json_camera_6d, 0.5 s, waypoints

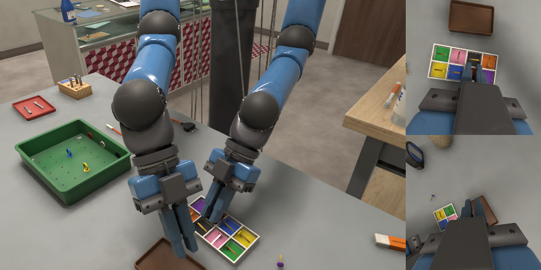R -29 168 469, 29 95 7, -86 29 -43, 10. L 18 157 616, -40 91 13, -72 -40 56, 12. Camera 503, 1 -82 -57
{"right": {"position": [-0.029, 0.168, 0.469], "rotation": [0.427, -0.064, -0.902, -0.856, 0.292, -0.426], "gripper": 0.010}, "left": {"position": [0.018, 0.157, 0.616], "rotation": [-0.561, -0.137, -0.817, -0.723, -0.400, 0.564], "gripper": 0.012}}

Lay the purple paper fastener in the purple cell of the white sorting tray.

{"right": {"position": [-0.029, 0.168, 0.469], "rotation": [0.427, -0.064, -0.902, -0.856, 0.292, -0.426], "gripper": 0.010}, "left": {"position": [0.022, 0.140, 0.601], "rotation": [-0.550, -0.139, -0.823, -0.735, -0.388, 0.557], "gripper": 0.010}}
